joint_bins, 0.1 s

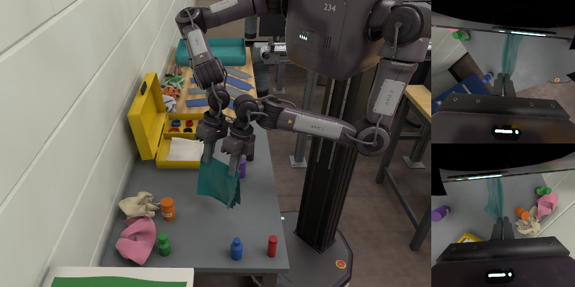R joints 71 36 -95 102 -67 -30 48, 473 -105 207, 26 5 -97, 94 20 26, 3. L joints 14 7 -49 100 16 -96 -45, 451 -3 207, 26 5 -96, -94 -20 -26, 4. Torso joints 929. Base. Camera 991 610 905, -50 -64 -59, -78 62 -2

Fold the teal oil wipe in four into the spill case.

129 129 130 129 125 126 138 2 129 126 130 127 124 131 122 7 128 128 128 128
